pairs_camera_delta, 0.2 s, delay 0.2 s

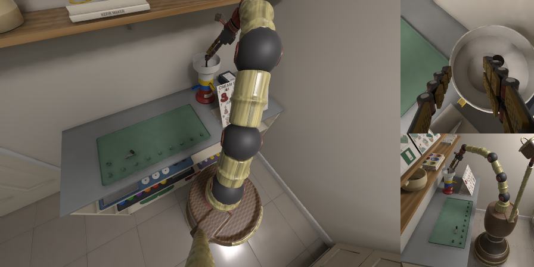R 55 -465 791, -54 26 80, 31 -82 48, 50. Base. Camera 817, 0 -53 -85

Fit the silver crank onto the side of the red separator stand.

position x=-20 y=+45 z=-16 rotation rx=-2.1 ry=-5.1 rz=-17.7
